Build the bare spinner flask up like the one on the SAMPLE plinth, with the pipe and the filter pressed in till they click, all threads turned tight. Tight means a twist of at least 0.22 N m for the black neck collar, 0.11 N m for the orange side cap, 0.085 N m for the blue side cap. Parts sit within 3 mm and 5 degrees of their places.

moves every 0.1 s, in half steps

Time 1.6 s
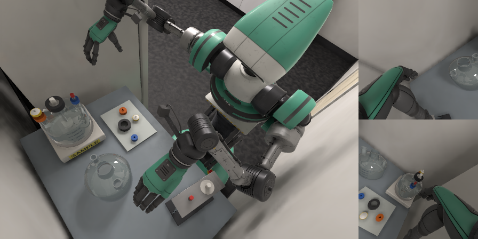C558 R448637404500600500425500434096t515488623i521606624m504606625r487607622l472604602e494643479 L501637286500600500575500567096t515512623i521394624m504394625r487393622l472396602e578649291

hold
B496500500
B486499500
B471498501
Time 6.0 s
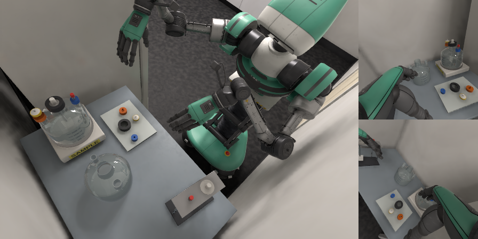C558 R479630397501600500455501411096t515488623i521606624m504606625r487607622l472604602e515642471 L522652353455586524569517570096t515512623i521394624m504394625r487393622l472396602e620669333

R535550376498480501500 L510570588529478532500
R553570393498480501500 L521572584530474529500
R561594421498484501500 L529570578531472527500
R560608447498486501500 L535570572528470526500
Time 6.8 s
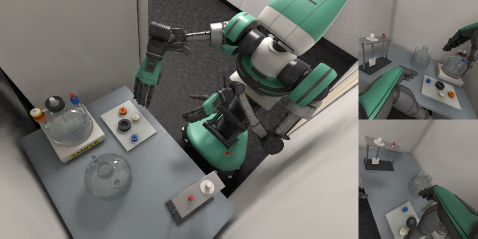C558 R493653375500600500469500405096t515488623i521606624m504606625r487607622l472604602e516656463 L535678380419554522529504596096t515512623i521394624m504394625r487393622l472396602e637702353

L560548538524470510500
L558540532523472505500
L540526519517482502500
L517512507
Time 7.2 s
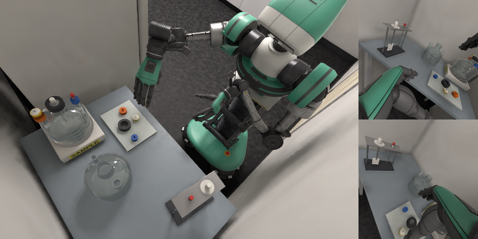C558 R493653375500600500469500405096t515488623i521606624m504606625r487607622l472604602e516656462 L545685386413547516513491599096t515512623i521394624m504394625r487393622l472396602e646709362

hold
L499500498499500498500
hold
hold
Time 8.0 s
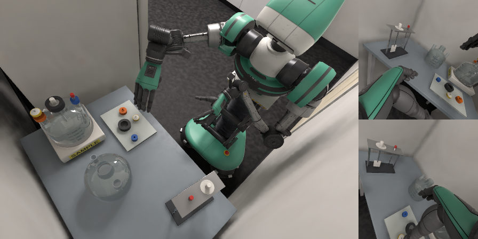C558 R493653367500600500475500403096t515488623i521606624m504606625r487607622l472604602e512656458 L544685381413548510507491599096t515512623i521394624m504394625r487393622l472396602e646710363

B520475559
B523472568
B525469575
B526469578
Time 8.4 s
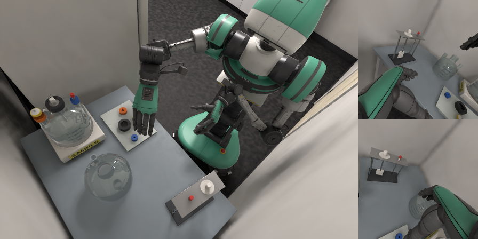C558 R494653342500600500494500400096t515488623i521606624m504606625r487607622l472604602e496656436 L542685366412548493487491599096t515512623i521394624m504394625r487393622l472396602e645710368

B525469578
B524470575
B522472568
B520476559
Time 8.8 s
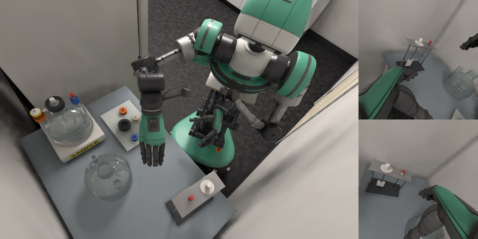C558 R501653317500600500515500401096t515488623i521606624m504606625r487607622l472604602e484656409 L543685350416548475467491594096t515512623i521394624m504394625r487393622l472396602e644710374

B515481547
B510486533
B505493517
hold
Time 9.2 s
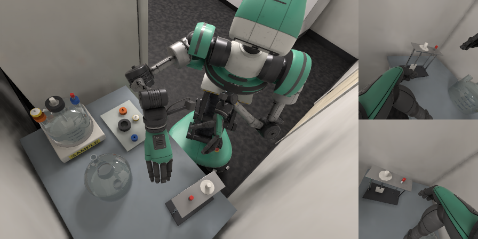C558 R505653307500600500523500403096t515488623i521606624m504606625r487607622l472604602e480656395 L544685343418548469460491591096t515512623i521394624m504394625r487393622l472396602e643710376

hold
hold
hold
hold
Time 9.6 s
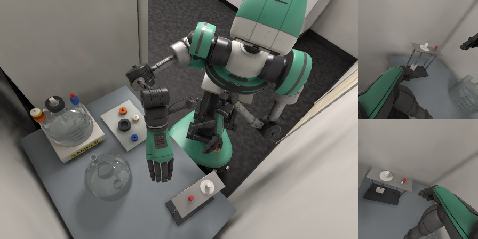C558 R506653308500600500523500403096t515488623i521606624m504606625r487607622l472604602e480656395 L545685344418548469460491591096t515512623i521394624m504394625r487393622l472396602e643710376

hold
hold
hold
hold
Ri501500500r500489501l500498501
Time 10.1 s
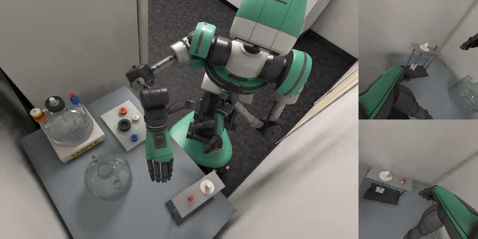C558 R505653308500600500523500403096t515488623i521606624m504606625r487607622l472604602e480656395 L545685344418548469460491591096t515512623i521394624m504394625r487393622l472396602e643710376

Ri502500500m501500500r500458494l502476507
Rm502500500r502436467l506446496
Ri502500500m502500500r503447447l507438468
Rr502475452l504460454
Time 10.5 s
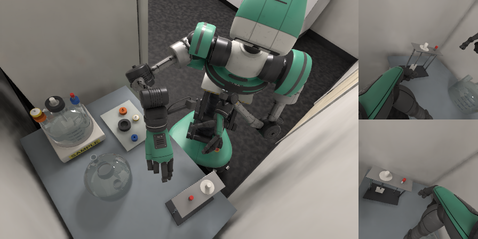C558 R505653308500600500523500403096t515488623i523606624m506606625r489544593l477552599e480656395 L545685344418548469460491591096t515512623i521394624m504394625r487393622l472396602e643710376

Rl502487464
hold
Ri500498501r500500498l501501494
R525504491500496500500t500506501i500491501m500494500
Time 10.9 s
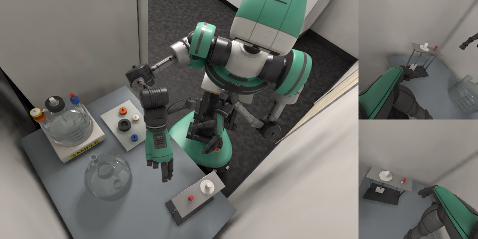C558 R505653308500600500523500403096t515488623i524605624m506606625r490540567l479539563e480656395 L545685344418548469460491591096t515512623i521394624m504394625r487393622l472396602e643710376

R564510476500488500500t500511501i500486501m500488500
R596516463500484500500t500511501i500488500m500488500
R606514460500486500500t500512500i500490499m500488500
R607512462500488500500t500513500i500489500m500488500
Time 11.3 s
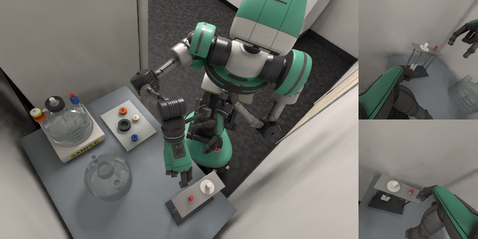C558 R522656302500600500531500405077t515500624i524590625m506593625r490540567l479539560e487657387 L545685344418548469460491591096t515512623i521394624m504394625r487393622l472396602e643710376

R605506463498488501500t500513500i500488500m500488500
R605508463498484501500t500513500i500487500m500488500
R602512462500482500500t500512500i500488500m500488500
R576510472499484498500t500510500i500490500m500488500
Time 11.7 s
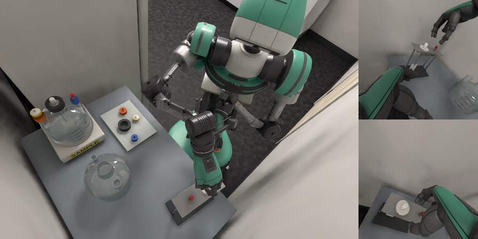C558 R543658294499600501541501409046t515516624i524575625m506578625r490540567l479539560e499655377 L545685344418548469460491591096t515512623i521394624m504394625r487393622l472396602e643710376

R536504487t500509500i500495500m500493500
R506500499t500502500i500497500m500495500
Rt500503500m500497500
Rt500504499i500497499m500497499r500500499l500500499
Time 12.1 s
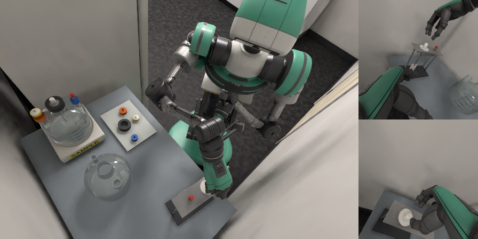C558 R547658292500600500545500410032t515522624i524569625m506570625r490540567l479539560e502655375 L545685344418548469460491591096t515512623i521394624m504394625r487393622l472396602e643710376

Rt501519495i499490498m500491497r500500497l500500497
R500504500t500502500i500499500m500499500r500501500l500500499
R498526501t501511497i499495499m500494498r500501499l500500499
R496550502t499491502i501506501m500504501r500500501l500500501
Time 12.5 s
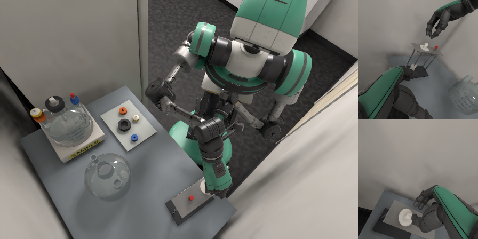C558 R548660292500600500544500410018t515532623i523564625m506565624r490540565l478539559e501656376 L545685344418548469460491591096t515512623i521394624m504394625r487393622l472396602e643709376

R496562502m500503501r500500501
R498554501
R501532502
hold
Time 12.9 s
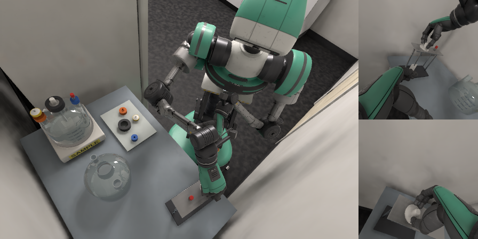C558 R547671292500600500544500410028t514525624i524568625m506568625r490540566l478539559e500663378 L545685344418548469460491591096t515512623i521394624m504394625r487393622l472396602e643710376

hold
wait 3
R497500499t501504500i500496500m500495500
hold
R497500499i500496500
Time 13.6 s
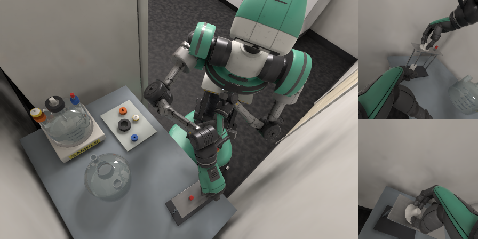C558 R547671292500600500544500410023t515528624i524566625m506565625r490540566l478539559e500663378 L545685344418548469460491591096t515512623i521394624m504394625r487393622l472396602e643710376

Rt500503500i500496500m500495500
Ri500496500m500495500
Rt500503500i500495500m500495500
Rt500503500i500495500m500495500
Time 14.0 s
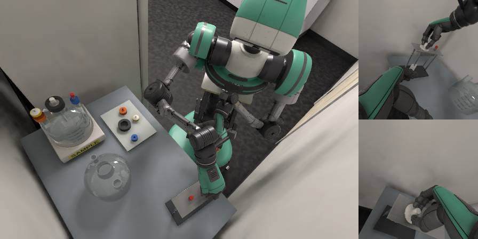C558 R547671292500600500544500410015t515530624i524561625m506559625r490540566l478539559e500663378 L545685344418548469460491591096t515512623i521394624m504394625r487393622l472396602e643710376

R500496500t500503500i500495500m500495500
R500488500t500498500i499495500m501500500e496486497
R500472500i499495500m500501499
R498444501t500501500i499500500m500498499
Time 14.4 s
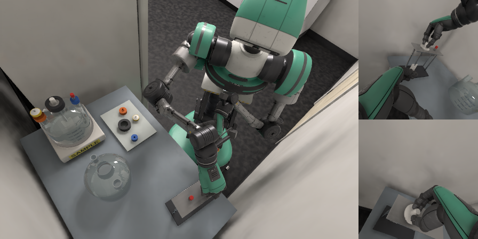C558 R546669292500600500544500410013t515529624i524556626m507558626r490540566l478539559e499660378 L545685344418548469460491591096t515512623i521394624m504394625r487393622l472396602e643710376

R501418502t501510498i499498498m500494498r500500499l501500499
R501404502t501515496i499495497m500492497r500500497l501500497
R502408499t501517494i499493497m499492496
R500442500t499497502i501502502m500501502r500500501l500500501
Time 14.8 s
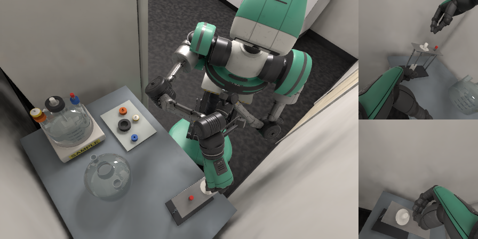C558 R547651292500600500544500410000t516541621i523552623m506551623r490540564l479540557e502651374 L545685344418548469460491591096t515512623i521394624m504394625r487393622l472396602e643709376

R500478500t499495503i501501502m500500503
Rt499496503i501499502
Rt500503501i500496500
R501506502t500499500i500505500m500507500
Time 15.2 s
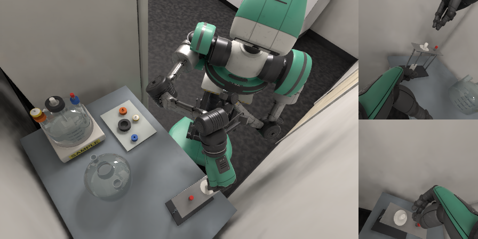C558 R546649292500600500544500410000t515537624i524552626m506551626r490540566l478539559e503649374 L545685344418548469460491591096t515512623i521394624m504394625r487393622l472396602e643710376

R504538503t500493500i500513500m500513500
R505566502t500487500i501518501m500516500
R504556503i500512500
Rm500506500
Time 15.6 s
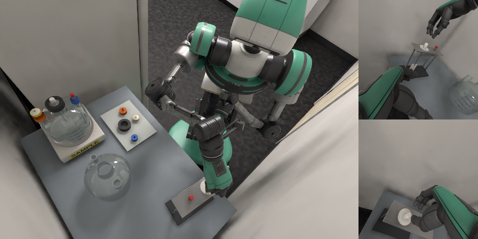C558 R547658293500600500544500410024t515528624i524567626m506566626r490540566l478539559e501655376 L545685344418548469460491591096t515512623i521394624m504394625r487393622l472396602e643710376

R501502502
hold
R500504500
R499524498
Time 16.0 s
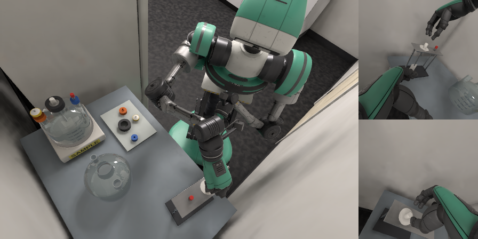C558 R547659293500600500544500410028t515525624i524568626m506568626r490540566l478539559e501655376 L545685344418548469460491591096t515512623i521394624m504394625r487393622l472396602e643709376

R499548498
R497562499
R498556501
R501534502
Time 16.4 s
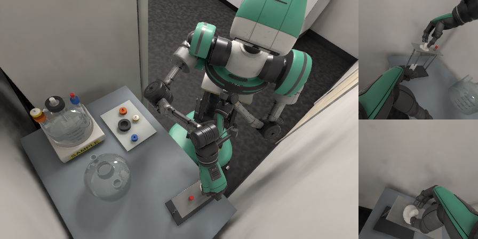C558 R547669292500600500544500410028t515525624i524568626m506568626r490540566l478539559e500661378 L545685344418548469460491591096t515512623i521394624m504394625r487393622l472396602e643710376

hold
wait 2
R500500500
Rt500504500i500497500m500497500
Rt500506500i500494500m500495500
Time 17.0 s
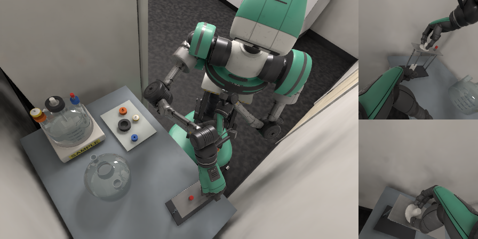C558 R547671292500600500544500410027t515526624i524568626m506568626r490540566l478539559e500662379 L545685344418548469460491591096t515512623i521394624m504394625r487393622l472396602e643710376

R497498499m500495500
Rt500505500i500494500m500494500
Rt500504500i500494500m500494500
Rt500504500i500494500m500494500
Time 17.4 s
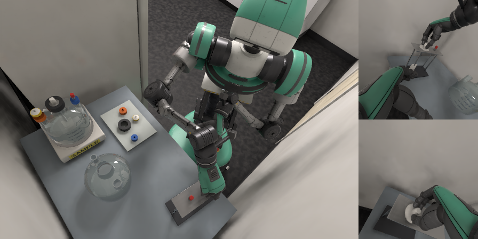C558 R547671292500600500544500410014t515532625i524560626m506561626r490540566l478539559e500662379 L545685344418548469460491591096t515512623i521394624m504394625r487393622l472396602e643710376

Rt500500499i500494500m500494500
Rt500501499i500497499m500498499
R500498500t500509498i499497499m500497498r500500499
R500488500t501517496i499496498m500495497r500500497l500500497
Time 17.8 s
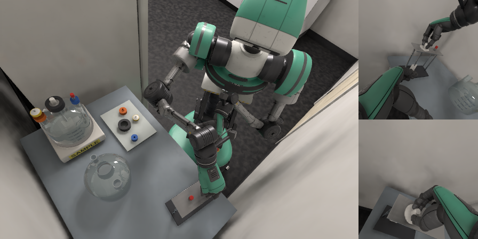C558 R547671292500600500544500410011t515531624i524557625m506558626r490540566l478539559e500662378 L545685344418548469460491591096t515512623i521394624m504394625r487393622l472396602e643710376

R500472500t502521493i498493497m499492496l501500497
R500444500t502518494i498492497r500500497
R501418502i498490497m499490496r500500497l501501498
R503402501l501501498
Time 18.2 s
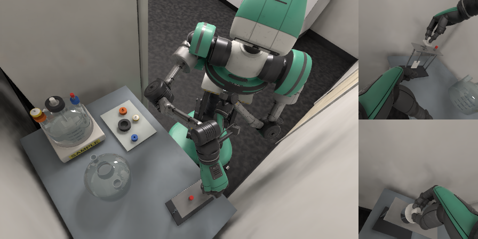C558 R547661292500600500544499410008t515535624i524558626m505558626r490540562l479540556e501657376 L545685344418548469460491591096t515512623i521394624m504394625r487393622l472396602e643710376

R501408502r500500497l500500498e513438482
R500440500t501517494r500500497l500500498
hold
Rr500501497l500501498
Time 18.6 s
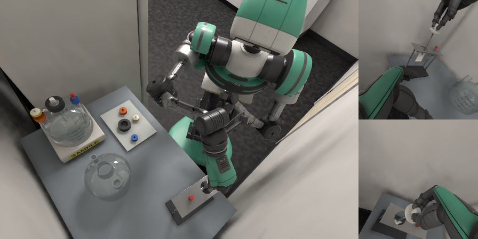C558 R547648292500600500544500410008t515535624i524557626m505558626r490540559l479540554e503649374 L545685344418548469460491591096t515512623i521394624m504394625r487393622l472396602e643709376

R500500500
hold
R500496504495500498500r500501499l500501498
R499492507491500496500
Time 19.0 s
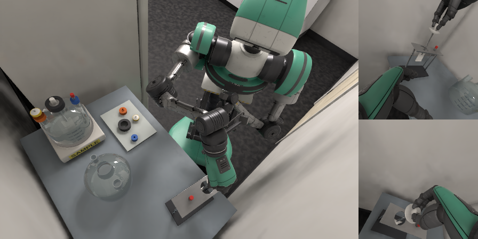C558 R547648292501600499545498410008t515535624i524557626m505558626r490541557l478541552e502649374 L545685344418548469460491591096t515512623i521394624m504394625r487393622l472396602e643709376

R499482507491500496500
R501468502i498490496r499501499
R503448501
R503432501
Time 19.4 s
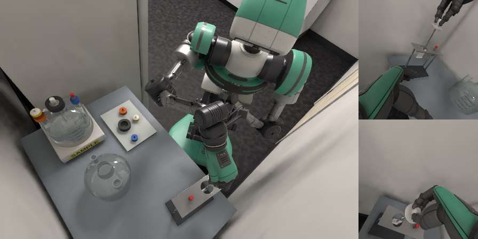C558 R547642293502600495544494411008t515535624i525556626m505558626r490542556l478542551e502647374 L545685344418548469460491591096t515512623i521394624m504394625r487393622l472396602e643709376

R501424502
R500422500
R500422500
R500426500
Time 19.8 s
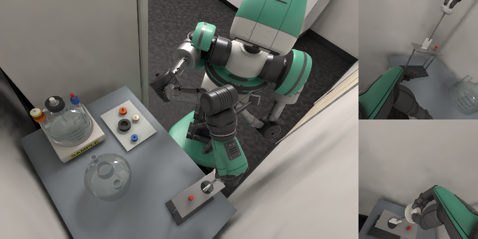C558 R547627293503600495545494411008t515535624i525556626m505558626r490542556l478542550e506636372 L545685344418548469460491591096t515512623i521394624m504394625r487393622l472396602e643709376

R501444502e513450499
R494460501500504500500e503460505
R454472503500520500500e477470517
R409474504500534500500e462480526
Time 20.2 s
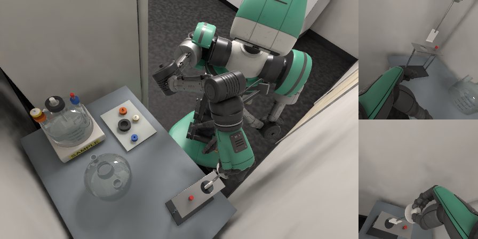C558 R544618293502600495540495409008t515535624i525556626m505558626r490542556l478542550e507628373 L545685344418548469460491591096t515512623i521394624m504394625r487393622l472396602e643710376

R378488510500538500500e448496531
R368502513500532500500e445508532
R366512514500528500500e442512536
R369510515500526500500
